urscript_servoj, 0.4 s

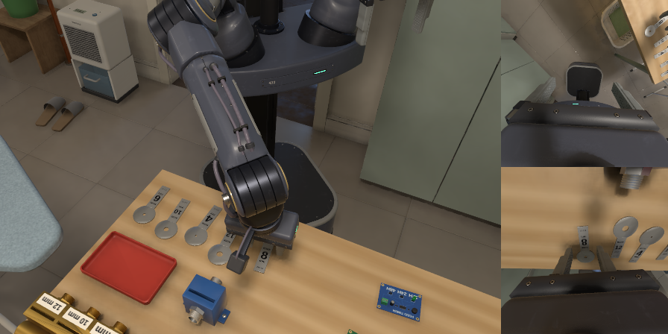R joints 17 68 18 41 -28 83 -140, 615 -283 37, -20 17 -97, -64 -77 0, 46. L joints -35 29 -2 80 -16 82 37, 445 28 310, 0 0 -100, 0 -100 0, 110. Torso joints 515. Camera 1013 -470 677, -66 26 -71, 37 93 0
servoj([0.2960, 1.1905, 0.3124, 0.7237, -0.4967, 1.4470, -2.4478]) # right
rq_move(149) # right
servoj([-0.6166, 0.5072, -0.0424, 1.4016, -0.2748, 1.4336, 0.6421]) # left
rq_move(0) # left
set_torso([0.515])

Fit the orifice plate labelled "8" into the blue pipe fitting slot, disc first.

servoj([0.3018, 1.2099, 0.3091, 0.7243, -0.4994, 1.4270, -2.4500]) # right
rq_move(167) # right
